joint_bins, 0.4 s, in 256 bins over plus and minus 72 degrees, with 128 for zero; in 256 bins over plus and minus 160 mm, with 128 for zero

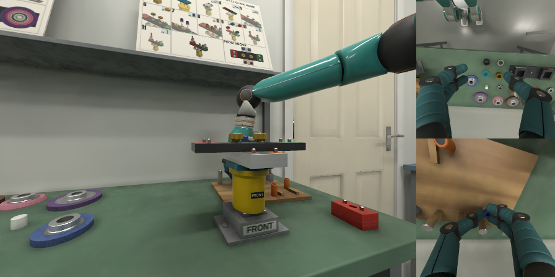R joints 114 74 -91 95 102 -71 -54, 563 -245 45, 10 11 -99, -14 99 9, 2, tips 0 -10 145, 12 9 146, -12 10 146. L joints 144 90 -82 131 129 -96 -19, 320 210 233, 0 -1 -100, 4 100 -1, 64, tips 0 41 145, 12 -40 147, -12 -40 147. Torso joints 407. Base. Head -18 0. Camera 185 -28 158, 95 -31 0, -31 -95 0

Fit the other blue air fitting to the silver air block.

138 131 132 139 131 118 159 0 128 128 128 128 128 128 128 128 128 128 128 128 128 128 128 128 129 128 128 128 128 128 128 128 128 128 128 128 128 128 128 128
